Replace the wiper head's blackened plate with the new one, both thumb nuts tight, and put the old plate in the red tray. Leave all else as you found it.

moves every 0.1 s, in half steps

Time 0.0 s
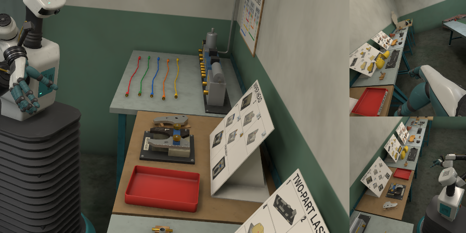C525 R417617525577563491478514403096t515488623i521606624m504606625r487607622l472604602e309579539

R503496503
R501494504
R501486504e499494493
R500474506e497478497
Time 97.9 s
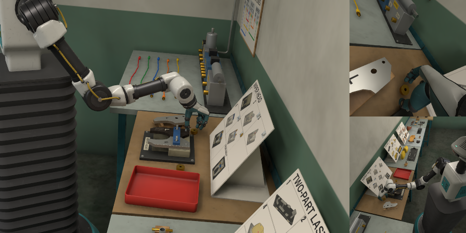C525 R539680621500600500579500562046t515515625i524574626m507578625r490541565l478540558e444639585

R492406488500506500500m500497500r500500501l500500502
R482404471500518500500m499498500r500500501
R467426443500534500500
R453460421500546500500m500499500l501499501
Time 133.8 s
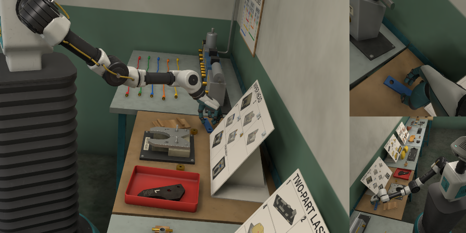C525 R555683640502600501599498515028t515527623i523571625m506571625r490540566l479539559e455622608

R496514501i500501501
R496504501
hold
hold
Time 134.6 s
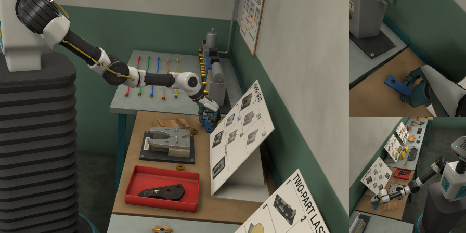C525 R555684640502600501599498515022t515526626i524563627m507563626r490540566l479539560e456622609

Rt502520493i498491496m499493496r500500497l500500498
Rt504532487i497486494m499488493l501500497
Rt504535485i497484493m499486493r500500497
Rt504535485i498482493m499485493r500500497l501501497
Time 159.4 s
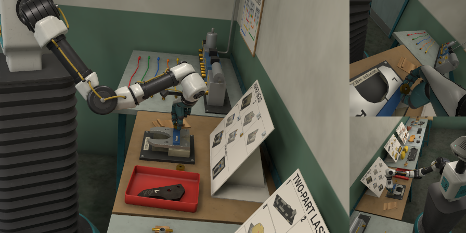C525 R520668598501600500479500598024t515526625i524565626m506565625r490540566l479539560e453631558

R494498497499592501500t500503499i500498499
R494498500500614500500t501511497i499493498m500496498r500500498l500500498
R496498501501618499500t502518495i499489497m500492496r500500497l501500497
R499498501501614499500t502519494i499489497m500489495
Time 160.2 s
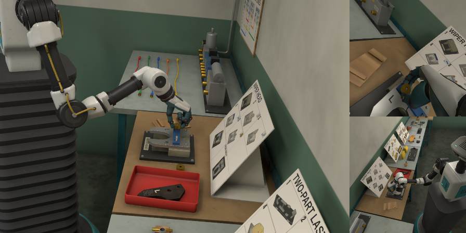C525 R520668598500600501597500525021t515529624i525564625m506565625r490540561l479540555e427647563

R500496500497612500500
R499496501499616501500r500501497l500501498
R499496501499616501500
R499496501497620500500r500501498l500501498
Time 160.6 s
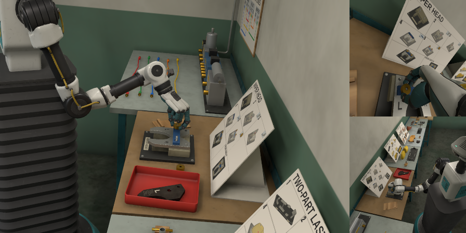C525 R520668598500600501585501447021t515528624i524563625m506565625r490541558l479541553e426648587

R499496501497620500500
R499496501497618500500t502519494m500490496r500501498l500501498
R499496501500618500500
R497496500500590500500
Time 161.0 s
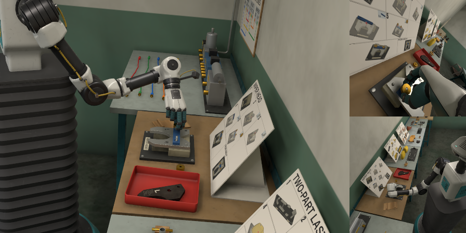C525 R520668598501600500519500402021t515528624i524563625m506565625r490542556l478542551e438639599

R497496500499544501500
hold
Rt502516496i498493498m499492497r499501499
R497496500500500500500t502513496i498494498m499493497
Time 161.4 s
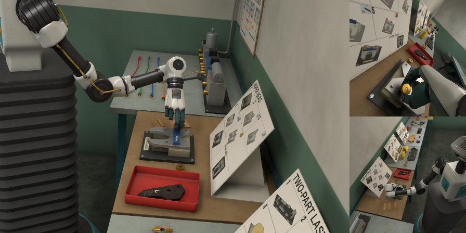C525 R520668598500600500509500400021t515528624i524563625m506565625r490543556l478542551e442636601

hold
hold
R497496500500498500500t501510498i499496499m500495498
R496496501500488500500t500503500i500499500m500499500
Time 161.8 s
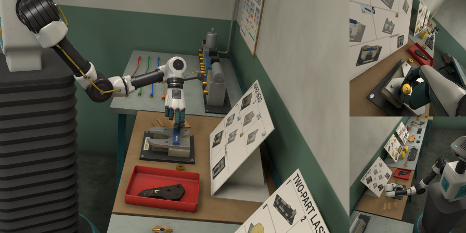C525 R520668597500600500510500400022t515527624i523564625m506565625r490543555l478542551e442636601

R497496503500452500500t500499500i500501500m500501500
R497496503501410499500t500497500i500503500m500504500
R497498500501388499500t499495500i500506500m500506500r500500501
R496496498499382499500t499493500i500508500m500508500r500499502l500499501
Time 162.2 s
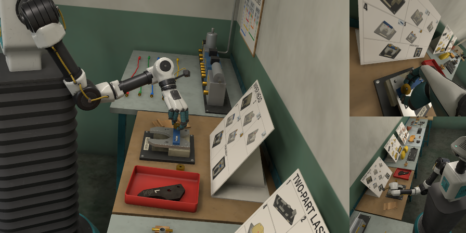C525 R520668597500600501565501424031t515523624i524569625m506570625r490543556l478542551e432643596

R497496500499382499500t500496500m500505500r500498506l501498505
R499496501499382499500i500503500r500499504l500498504
R500496503501384499500r500499506l501499506
R500496503501386499500t500501500m501500500r500499505
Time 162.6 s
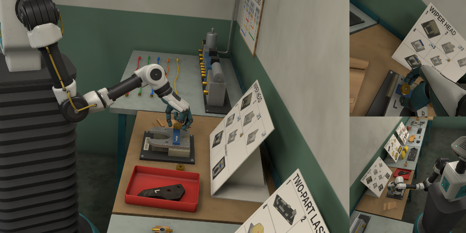C525 R520668597500600499600500495038t515520624i524573625m506573625r490541562l478539557e424649580

R499496501501388499500r500499505l501500504
R497496503501390499500r500500502
R497496503501392501500r500500501
R498496504501390501500
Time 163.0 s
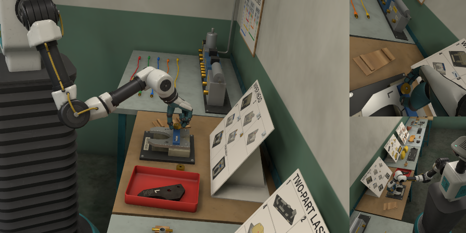C525 R520668597500600498575501566037t515521624i524573625m507573625r490540566l479539559e430644556

R500496503501388501500
R499496501503384503500t500501500i500499500m500499500
R499494501503382503500t500512500i500488500m500488500
R500494503504384502500
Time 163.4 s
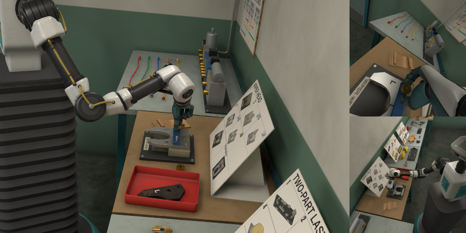C525 R520669597501600499504501600026t515527625i524568626m507568626r490540566l479539559e445635551

R498494504503410500500t500503499i500499499m500498499
R497494503501454501500t500507498i499499499m499499498r500500498l500500499
R497494500501512501500t500515495i499496498m499496497r500500497l500500497
R497494500500570500500t501518494i499493498m499493497
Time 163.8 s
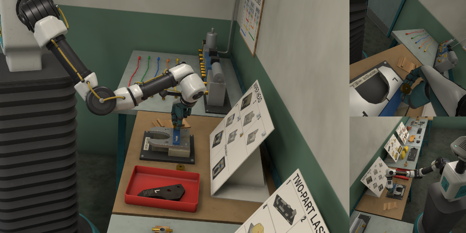C525 R520668597500600500485500599022t516529624i524566625m506566625r490540564l479540557e452632557

R497496500500608500500t501519494i499491497m500491497r500500497
R497496503500618500500t500511497i499493498m500494498r500500497l501501498
R498494504500614500500t501512497m500493498l501501498
R498494504501612499500t501514496i499492498m500492498r500500497l501501498
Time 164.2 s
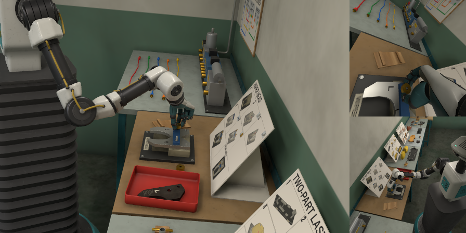C525 R520668597500600500561500579022t515529624i524566625m506566625r490540561l479540555e437639550

R500496503501610499500t502518495i499491498m500491497l500500498
R500496503499608499500r500501497l500500498
R500496503497610500500t502519494m500491497l500500498
R500496503497612500500r500501498l500501498
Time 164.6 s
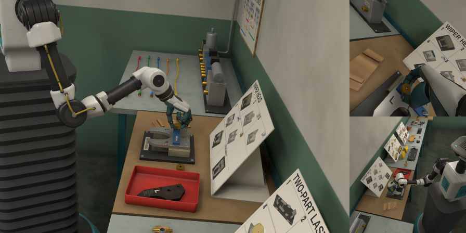C525 R520668597500600501599500515021t515529624i524565625m506566625r490541558l478541552e426648566

R500496503499614501500
R499496501499616501500
R499496501499620501500t503519494r500501499
R500496503497620500500
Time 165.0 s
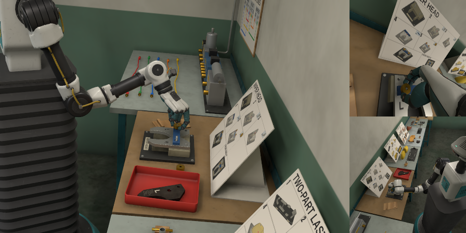C525 R520669598500600502579501439021t516529624i524565625m506565625r490541556l478541551e426647589

R500496503497620500500
R500496503499620501500i498492498r499502499
R500494500500608503500t502514496i498494498m500494498r500501500
R500494500497566503500t501504499i500498499m500498499
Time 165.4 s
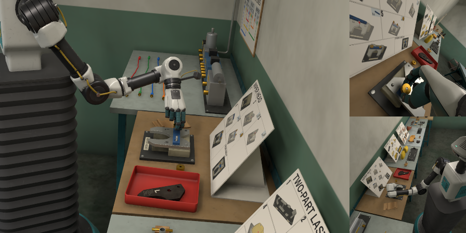C525 R520669598501600501520501402021t515529624i524565625m506565625r490543556l478542551e439639600

R499494501499514501500t500499500i501501500m500501500r500499500
R499494501501452501500t501497500i501504500m500504500r500499500
R497496500501408501500t501495500i500506500m500505500
R494498500499386501500t501493500i499506500m500507500r500500503l500498504
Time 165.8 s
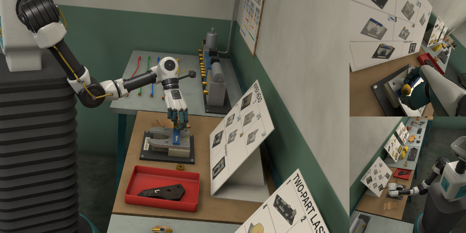C525 R520668597500600501549501413031t516523624i524569625m506570625r490542556l478541551e436641598

R494498500497382500500t500495500i499505501m500504501r500499504l500499503
R496496501499380499500t500498500r500499507l501497504
R499496501500382500500l501499505
R499498501500382500500r500499504
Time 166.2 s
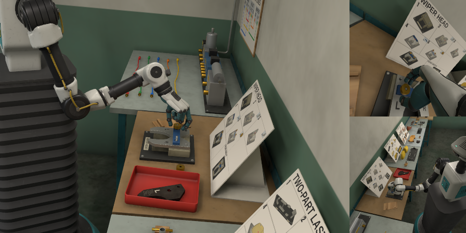C525 R520668597500600500598500478037t516520624i524573626m506573626r490541563l479539557e425648584

R500498503500382500500r500500502
R497498503501386499500r500500502
R497496503501390499500l500500501
R497498503501390501500
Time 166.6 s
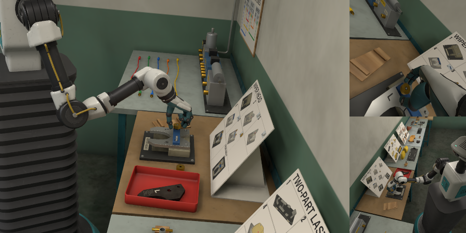C525 R520668597501600499584500554037t516520624i524573626m506573626r490540566l479539559e428646560

R497498503501390501500
R499498501501388501500
R499496501501382501500t499504500i500495500m500495500
R500494503501380501500t499512500i500488500m500488500
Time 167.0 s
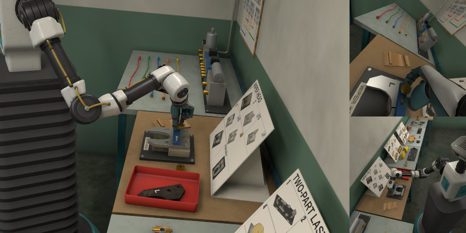C525 R520669597501600499530501595036t515521624i524572626m506572626r490540566l479539560e441637550

R500494503501386501500m500492500
R498494504501416501500t500505499i500497499m500497499
Rt501509497i499495498m500496497r500500498l500501498
R496496498501526501500t501517494i498492496m500493496r500500497l501500497
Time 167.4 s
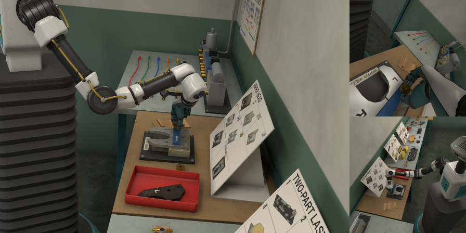C525 R520669598501600500476500597022t516527624i524566626m506564625r490540565l478539559e453631559

R496496498501580501500t501519494i498491497l501500497
R494496500500610500500t502519494i499489497m499492497r500500497l501501497
R496496501500618500500t503518495i499489497r500500497l501500498
R497496503500614500500l500500498
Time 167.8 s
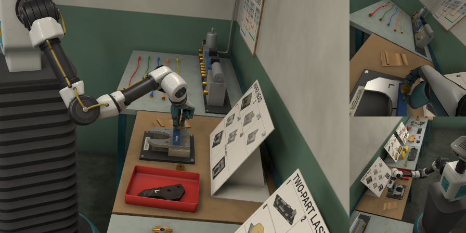C525 R520669597500600500548500588020t513529624i524565625m506564624r490540561l479540555e440637549

R498496504501612499500r500500497l500500498
R498496504501610499500
R497494503500608500500t505518494r500501497l500501498
R500496503500610500500
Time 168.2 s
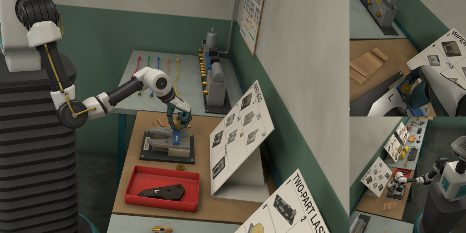C525 R520669597500600501595500531020t513529624i524565625m506564624r491541558l479540553e427646561

R500496503497614500500
R498494504497616500500m500493498r499501499l500501499
R498496504497616500500
R500496503497618500500
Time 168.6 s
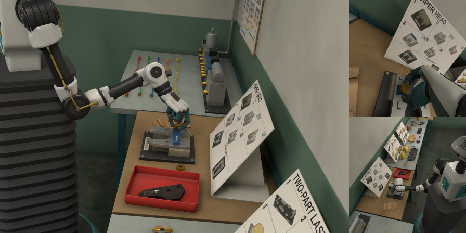C525 R520669597500600501593500462020t514529624i524565625m506563625r490542557l478541552e425648585

R500496503499620501500m500494498r500501499l500501499
R500496503500620500500
R500496503500620500500
R500494503497602500500
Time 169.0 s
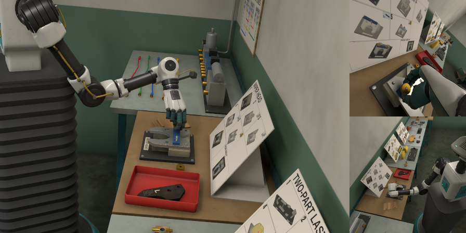C525 R520669598501600501526501403020t514529624i524565625m506563625r490542556l478542551e436641598

R501494501496560501500
R500494500499522501500
R500494500500504500500
hold
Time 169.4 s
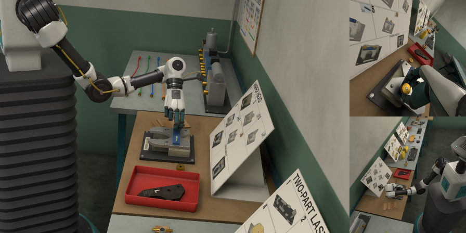C525 R520669598500600500509500400020t513529624i524565625m506563625r490542556l478542551e442637601

Rt505517495i498491497m500495498
Rt502507498i499496499m500498499
R500494500500494500500t500499500i500501500m500501500
R500494500500460500500t500497500i500503500m500503500
R499496501500418500500t500496500i500505500m500505500
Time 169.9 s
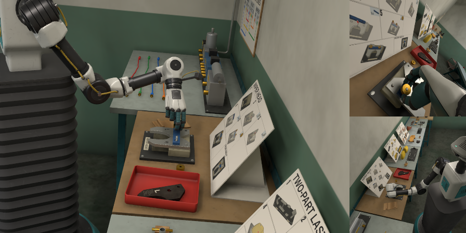C525 R520669597500600500526500404026t513525624i524566625m506566625r490542556l478542551e440638600

R497496503500390500500t501494500i500507500m500508500r500500503l501498502
R496496501500384500500t502494500m500507500r500499504l500499503
R497496500499382499500t502497500r500497504l501498505
R497496500499384499500m501501500r500498505l500499503
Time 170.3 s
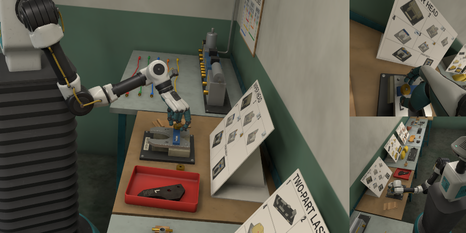C525 R520669597500600500588500453038t515520624i524573625m506573625r490540560l478540555e427647590

R499498501501382499500r500500504
R499498501501384499500r500500504l500500502
R497498503500386500500
R497496503501390501500r500500502
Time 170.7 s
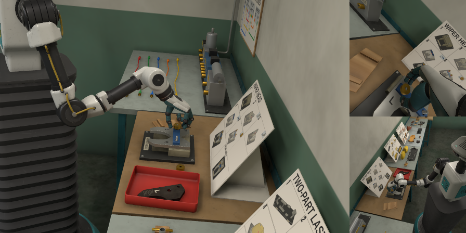C525 R520669597501600499595500531037t515520624i524573625m507573625r490540565l478540557e425648568

R497496503501390501500l500500502
R497496503501390501500r500500501
R499498501501388501500
R500498500503386503500l501499501
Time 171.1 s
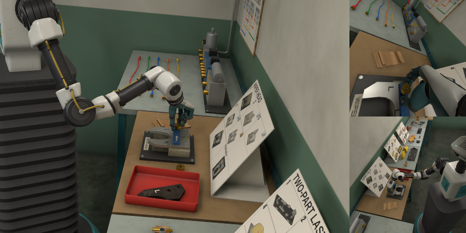C525 R520669597501600499546501589037t515520624i524573625m507573625r490540566l478540559e436640550

R500496500503384503500t500511500i499489500m500489500
R500494503501382501500
R498494504501406501500t500510500i500490500m500490500
R497494503501448501500t500498500i500499500m499500500
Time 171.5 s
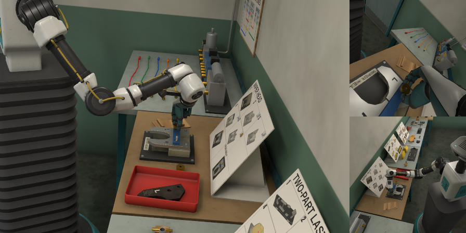C525 R520669598501600500476500597022t515527625i524565626m507564626r490540566l479539560e452632557

R494496500500506503500t501506498i499496498m500498498r500500499l500500499
R496496498499566501500t501515495i499493497m500496497r500500497l500500497
R496496498500604500500t502520494i499491497m500492497
R494496500501618499500r500500497l501500497
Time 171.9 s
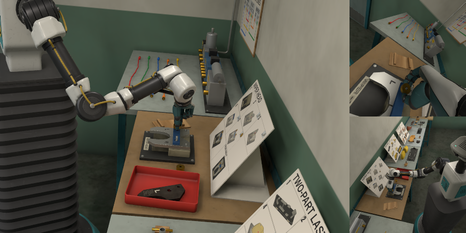C525 R520669597500600499522501597021t513529623i524565625m507564625r490540563l479539557e445635551

R496496501501616499500i498490497m499491497r500500497l501501497
R497496503501614499500t504516495m499490496r500500497
R498496504500612500500r500500497l500500498
R498496504500610500500t505517495r500500497l500500498
